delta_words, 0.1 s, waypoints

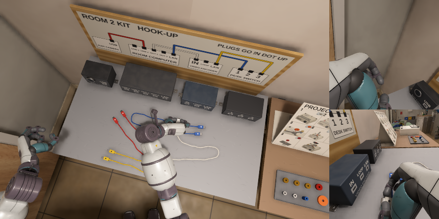R 79 1127 270, 19 81 56, 95 0 -32, 5, tips 23 39 133, 27 74 137, 9 56 78. L -476 881 159, 34 69 64, 89 0 -47, 14, tips 24 -34 134, 26 -82 136, 9 -55 93. Base. Camera 1160, 0 96 28, 100 0 0

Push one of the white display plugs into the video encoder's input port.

R left 15 down 5 near 20 tipaway 0 close 5t502513494i502487493m500500499 L up 1 close 1t500501498i500500500m500500500 B500500500
